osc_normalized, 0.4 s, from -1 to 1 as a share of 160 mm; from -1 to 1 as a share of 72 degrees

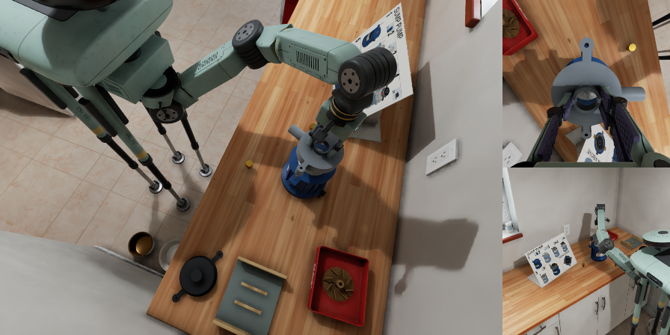R 759 21 247, 0 0 -100, -95 30 0, 44. Base. Camera 725 -351 798, -17 37 -91, 89 46 2

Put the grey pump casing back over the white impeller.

[0.002, -0.001, -0.059, 0.000, 0.000, 0.000, 0.41, 0.000, 0.000, 0.000]
